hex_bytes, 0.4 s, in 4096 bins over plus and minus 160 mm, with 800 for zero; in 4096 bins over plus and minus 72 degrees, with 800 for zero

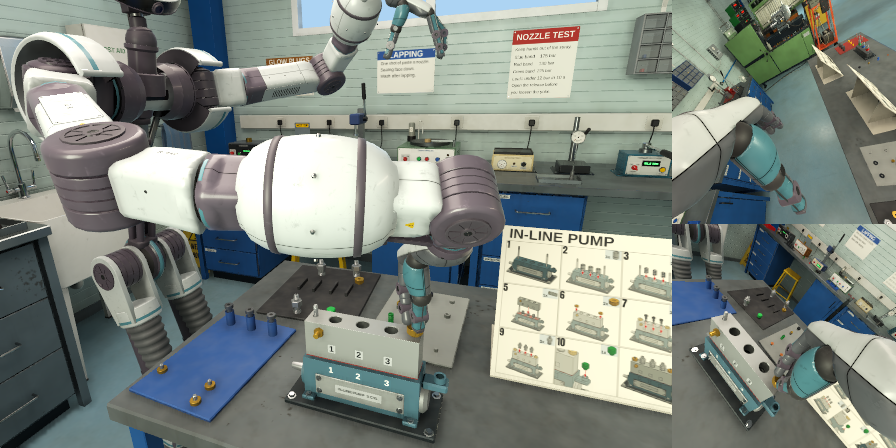R 119 348 563, 0 100 0, -2 0 100, 0, tips 20 48 153, 33 67 155, 9 67 153. L 217 -94 1191, -1 100 0, -99 -1 10, 119, tips 21 14 152, 30 -130 154, 6 -130 154. Base. Camera 540, -1 32 95, 100 3 0

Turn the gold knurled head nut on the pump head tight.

81B7F384F7FF80289FFFF8018237EB7FD7EE7F37FA7EF7FA800800800800800800000800800800800800800800800800800800800
